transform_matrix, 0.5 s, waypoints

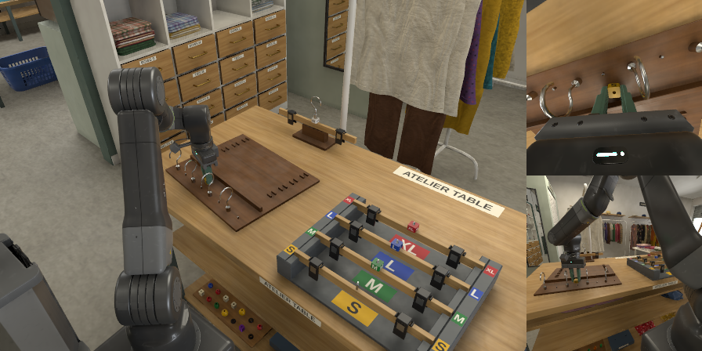R 506 308 31, 0 0 -100, 37 93 -1, 21. Base. Camera -177 -564 834, 59 54 -59, 65 -76 -5
matrix: -0.930 0.367 -0.002 0.506 0.367 0.930 -0.005 0.308 0.000 -0.005 -1.000 0.031; gripper: 0.021
base: 0.000 0.000 0.000

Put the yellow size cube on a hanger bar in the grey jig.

matrix: -0.942 0.336 -0.001 0.501 0.336 0.942 -0.004 0.284 -0.001 -0.004 -1.000 0.121; gripper: 0.000
